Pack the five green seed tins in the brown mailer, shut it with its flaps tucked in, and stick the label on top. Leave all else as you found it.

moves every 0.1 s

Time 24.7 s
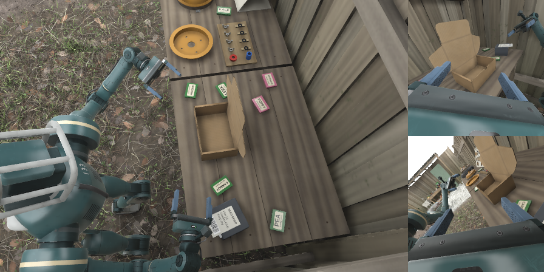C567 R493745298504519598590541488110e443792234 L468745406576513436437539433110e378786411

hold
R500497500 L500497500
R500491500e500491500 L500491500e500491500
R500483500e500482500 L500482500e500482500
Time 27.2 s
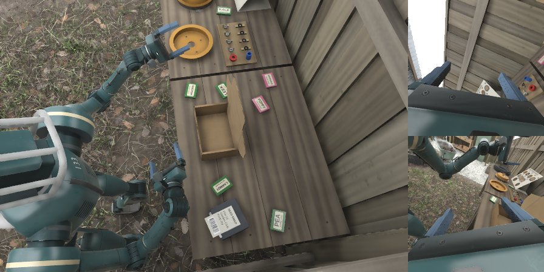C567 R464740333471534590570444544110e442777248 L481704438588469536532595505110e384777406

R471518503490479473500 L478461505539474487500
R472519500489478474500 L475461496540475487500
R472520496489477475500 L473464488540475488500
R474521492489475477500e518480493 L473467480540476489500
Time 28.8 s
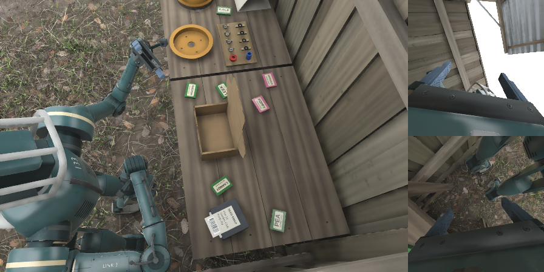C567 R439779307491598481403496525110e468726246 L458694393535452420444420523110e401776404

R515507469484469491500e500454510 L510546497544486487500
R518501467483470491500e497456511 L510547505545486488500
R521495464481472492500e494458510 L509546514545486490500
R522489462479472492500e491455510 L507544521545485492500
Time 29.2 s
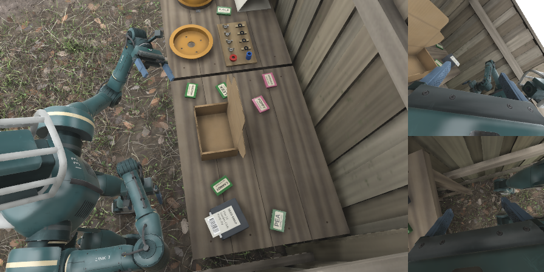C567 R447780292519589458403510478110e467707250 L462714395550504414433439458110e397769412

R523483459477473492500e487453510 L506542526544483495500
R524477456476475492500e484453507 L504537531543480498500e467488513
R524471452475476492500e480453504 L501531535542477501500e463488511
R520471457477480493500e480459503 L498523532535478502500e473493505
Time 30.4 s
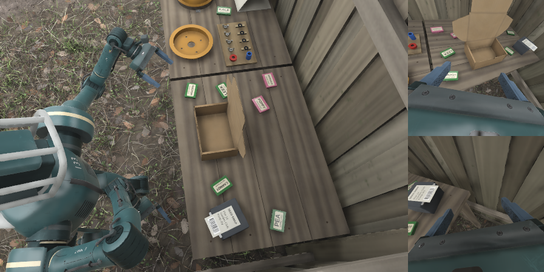C567 R461766266557557441428500431110e456680254 L463733414577557470464500407110e381764417

B503510507
B504515510
B505520512
B506523515
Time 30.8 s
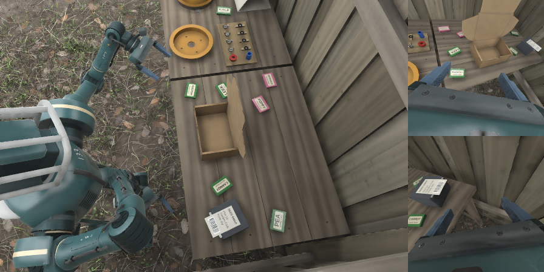C567 R463766277559557443430500429110e459680262 L461733424578557473467500406110e378764424

B507527518
B508530519
B508533521
B508534522
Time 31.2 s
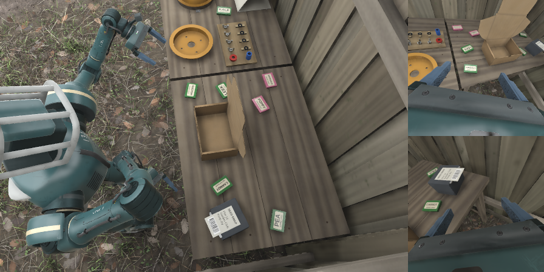C567 R467766296562558447435500424110e463680281 L455733443579557477473500404110e373764437

B509536523
B509536523
B509536524
R500500500 L500500500 B508536523
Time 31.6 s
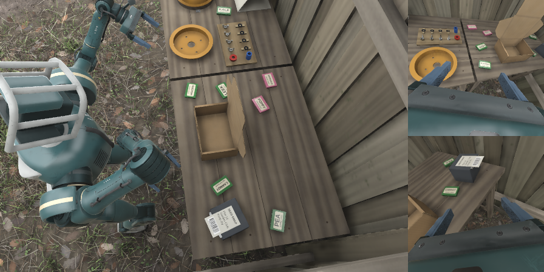C567 R469766319566557451440500420110e467680303 L447733465581557483480500402110e366764453

B508535522
B508533521
B508530520
B507527518
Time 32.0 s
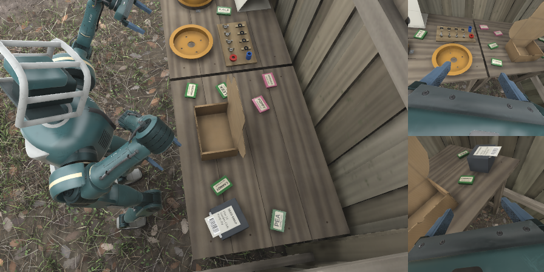C567 R470766340569557455445500416110e468680324 L438734484581557488486500401110e358764467

B506524515
B505520513
B504515510
B503510507
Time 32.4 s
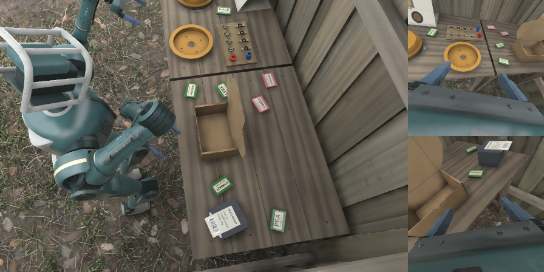C567 R470766352570557458449500414110e469680338 L433734494582557491490500401110e352764475

B501506504
hold
hold
hold
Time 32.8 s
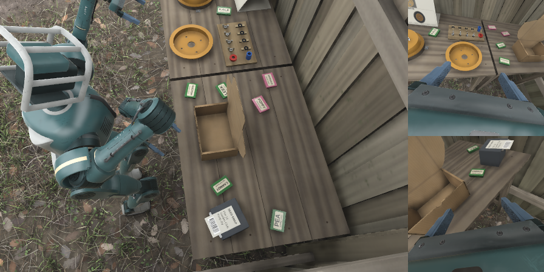C567 R469766353570557458449500414110e469680340 L432733495582557492490500400110e351764477

hold
hold
hold
R502509521512502507470
R504517543523503514500
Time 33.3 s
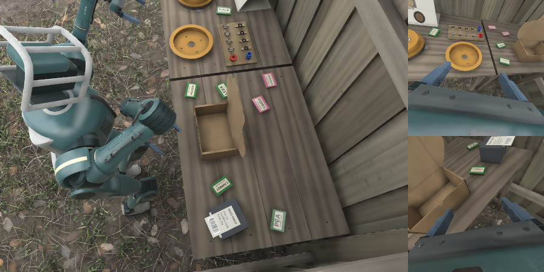C567 R470768357567563462448504415106e470681338 L432733495582557492490500400110e351764476

R501515551527501516500
R495507554530498514500
R489496559533496512500
R484487562535494510500e507504484
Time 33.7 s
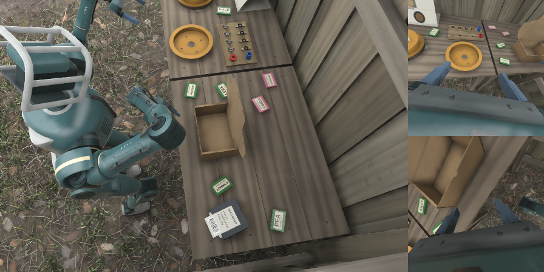C567 R468771380551586497446529421080e476686329 L432733495582557492490500400110e351764477

R481475562536491507500
R479464559537489505500
R480454553537487503500
R482445546536487500500
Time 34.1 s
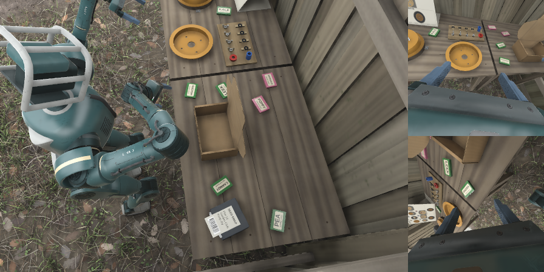C567 R459756406540577550453564439080e479687322 L432734495582557492490500400110e351764476

R485438537535487498500
R488433529534486496500
R493429520534486494500e507514471
R496427513534487493500e508519471
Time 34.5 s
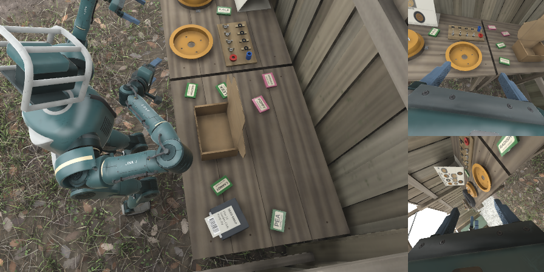C567 R454727419528539588466589471080e482691311 L432734495582557492490500400110e351764477

R500426503533487492500e508526468
R505427493532488490500e508533466
R509430482532489488500e506540464
R512434472532491487500e503548466
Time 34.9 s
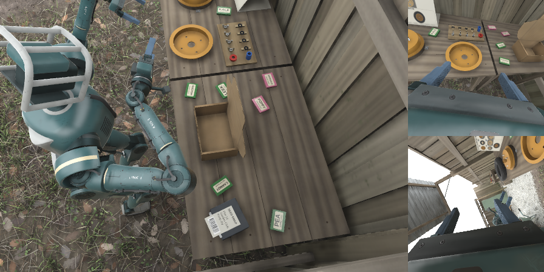C567 R455695416513490599481597513080e485704297 L432733495582557492490500400110e351764476

R515440463531493485500
R516447456529494484500
R516460453526496484500
R514471453522498484500
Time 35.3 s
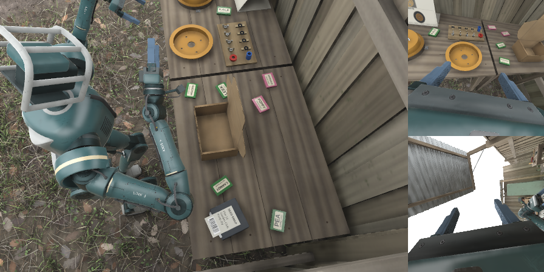C567 R462672398496448586499586552080e483730285 L432733495582557492490500400110e351764476

R512479453520500483500
R512489451518503482500
R513497449516505482500
R513510447512508478500e464561520
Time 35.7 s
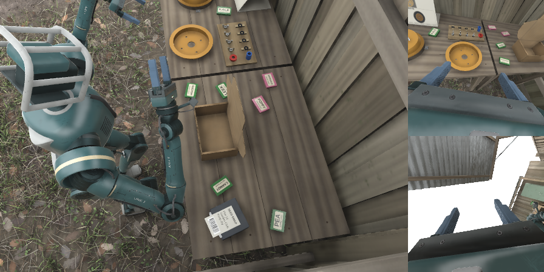C567 R467666377482431570522567571080e472762290 L432733495582557492490500400110e351764476

R513526446508512473500e462548510
R515541453502516471500e465535495
R516551463495518472500e469522482
R520558474488518476500e473512472
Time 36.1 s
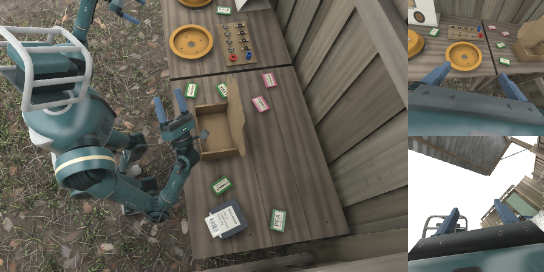C567 R474683358471439574562547563080e457778288 L432734495582557492490500401110e351764477

R524561482484518480500
R527563486480519483500
R530563487477519486500
R532562486476518489500
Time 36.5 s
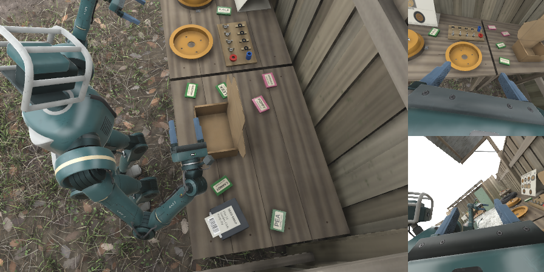C567 R486711351483471594587541528080e447778272 L432733495582557492490500400110e351764477

R533562485475519491500
R533561481474520494500
R533560476474520496500
R532559472473521498500e481482471
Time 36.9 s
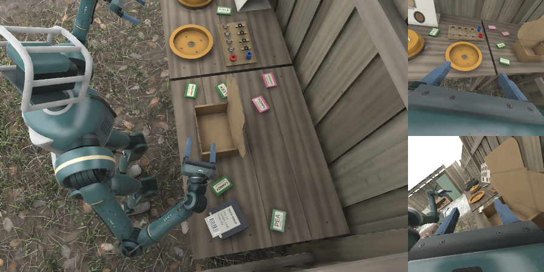C567 R501738342511510599593534486080e438772258 L432733495582557492490500400110e351764477

R530558468471523500500e481479472
R527556464470526501500e483474472
R523554459469527503500e487471474
R518549457469528505500e494474480
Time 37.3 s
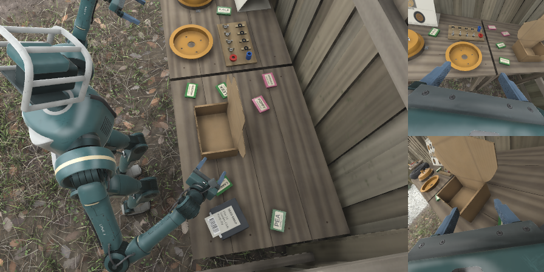C567 R513763326545551574578518440080e430761246 L432734495582557492490500400110e351764476

R513542459471528505500e501480488
R508526472481520503500e504489495
R503508488
R500501498498502500500
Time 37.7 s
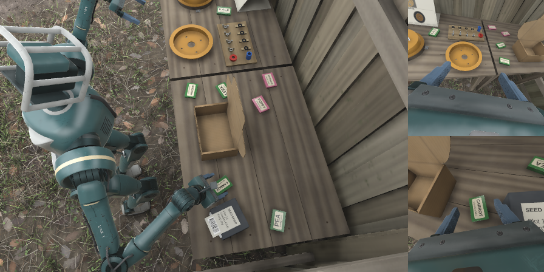C567 R517775314559569542557501418080e431756243 L432734495582557492490500400110e351764477

R500500500
hold
hold
hold
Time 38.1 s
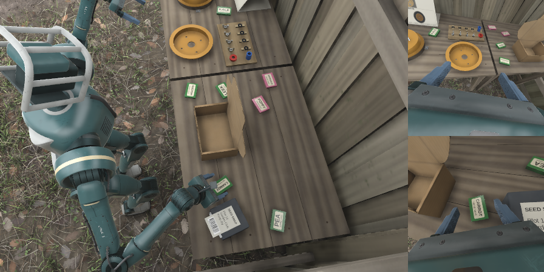C567 R517775314559569541557500418080e431756243 L432733495582557492490500400110e351764477

R507513506
R514527511
R515531512
R512528510
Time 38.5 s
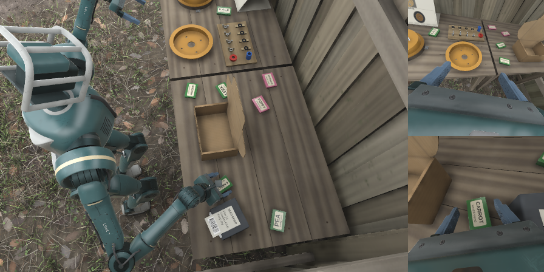C567 R523785318559570541557500418080e434760246 L432734495582557492490500400110e351764477

R506523506
R502518502
R500510500
hold
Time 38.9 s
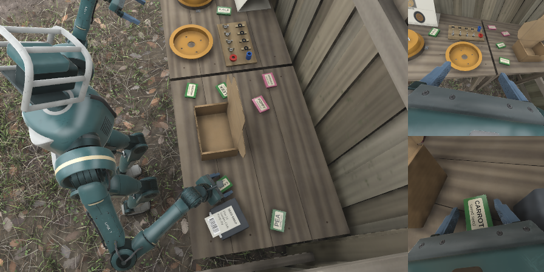C567 R524792319559569541557500418080e434764249 L432733495582557492490500400110e351764477

hold
hold
R500500500500500500465
hold
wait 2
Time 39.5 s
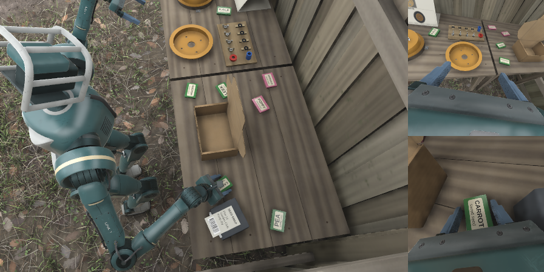C567 R524792319559569541557500418060e434764249 L432733495582557492490500400110e351764477

hold
hold
hold
R500500500500500500492
R500490501500498500500
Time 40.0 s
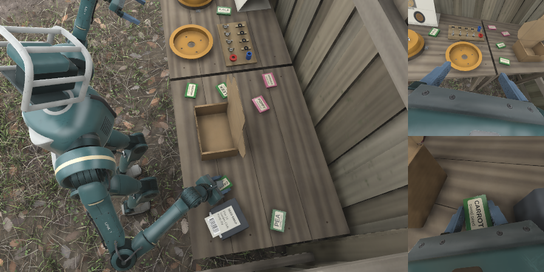C567 R524792319559569541557500418052e434764249 L432733495582557492490500400110e351764477

R499472505500496500500
R498459513500491501500
R496456522500483501500
R494459531500478500500
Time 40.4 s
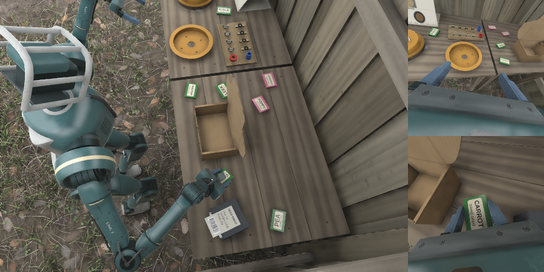C567 R522776325552570549569500427052e441757248 L432733495582557492490500400110e351764477

R492463538502477499500
R491471544502476499500
R491481548501476499500
R491490551501476499500
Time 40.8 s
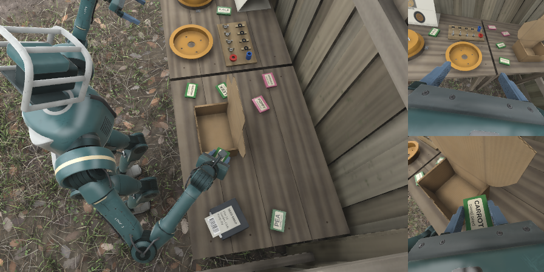C567 R518764344532569565590500457052e455757257 L432733495582557492490500400110e351764477

R490497552500476500500
R489500551499477500500e528508544
R488502551499477500500
R488504550500478501500
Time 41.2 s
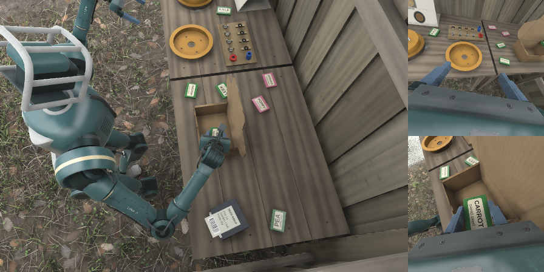C567 R513763367506570571600500492052e467760276 L432733495582557492490500400110e351764476

R487505549501478500500
R490504538501483499500
R495502517500493500500
hold
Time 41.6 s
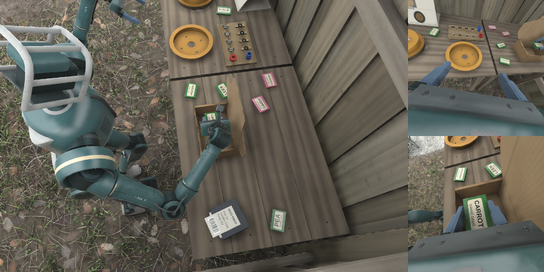C567 R509765382488570571599500516052e473760290 L432734496582557492490500400110e351764476

hold
R501500500
R501508504500500500500
R502522509
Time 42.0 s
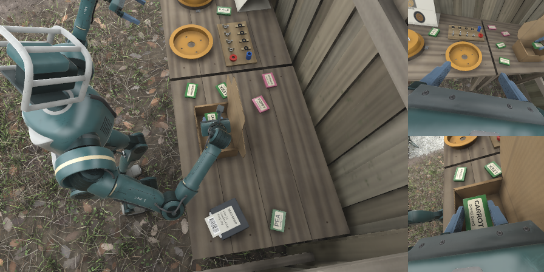C567 R509766383489569571599500516052e473760291 L432733495582557492490500400110e351764476

R502532512500499500500
R502534514
R503533513
R502533512
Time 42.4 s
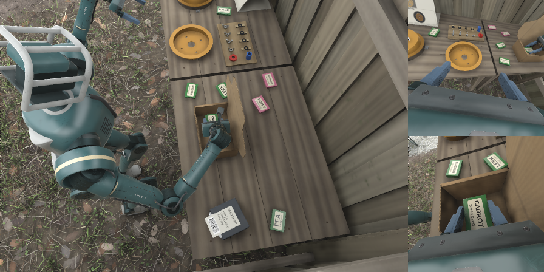C567 R510781388488569571599500517052e471765295 L432734495582557492490500400110e351764476

R502528509
R501522504
R500514500
hold
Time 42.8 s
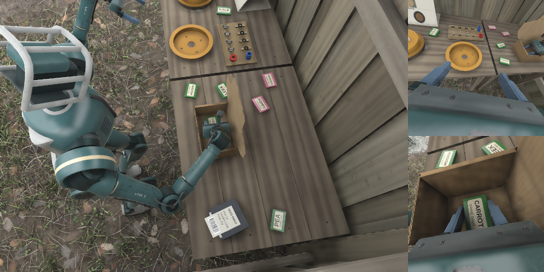C567 R511791391488569571599500517052e469768297 L432734495582557492490500400110e351764476

hold
R500500500500499500540
R500500500500499500540e499503503
R500500500500500500540
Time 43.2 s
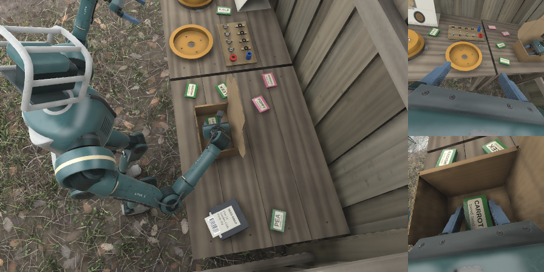C567 R511791391487570571598500518062e469769297 L432734495582557492490500400110e351764477

R500500500500500500539
R500500500
hold
hold
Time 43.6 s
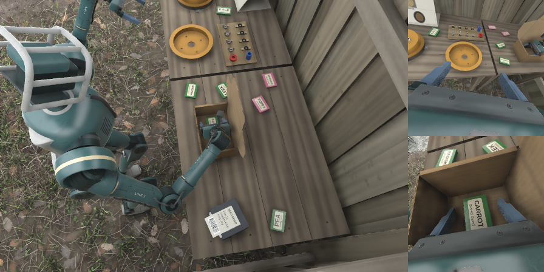C567 R511791391487570571598500518098e468769297 L432733495582557492490500400110e351764477

hold
R500497499
R500481496
R500463491
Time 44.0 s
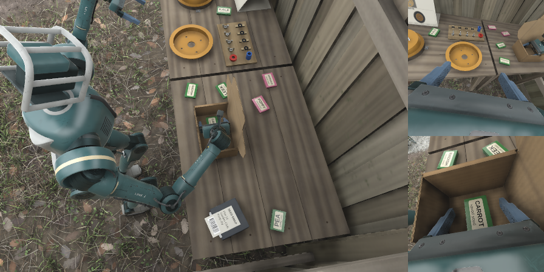C567 R511788390488570571598500518101e469768296 L432734495582557492490500400110e351764477

R500454485500501500500
R500454479499503501500
R499463468497510504500
R500475456495517506500
